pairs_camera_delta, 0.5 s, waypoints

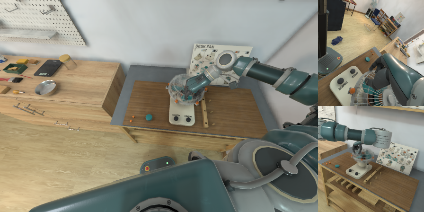R 171 -47 574, -4 50 86, -96 21 -17, 15, tips 15 26 125, 15 68 125, 6 43 74, -10 40 66, -21 39 60. Base. Head -14 60. Camera 724, 0 -49 -87

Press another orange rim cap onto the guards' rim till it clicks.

position x=-157 y=+32 z=+49 rotation rx=+0.4 ry=+11.3 rz=+20.2 grip=-1 thumb thumb_x=+0 thumb_y=+0 thumb_z=+0 index index_x=+0 index_y=+0 index_z=+0 middle middle_x=+0 middle_y=-1 middle_z=+0 ring ring_x=+0 ring_y=+0 ring_z=+0 little little_x=+0 little_y=+0 little_z=+0 | base forward=+0 left=+0 turn_left=+0.0
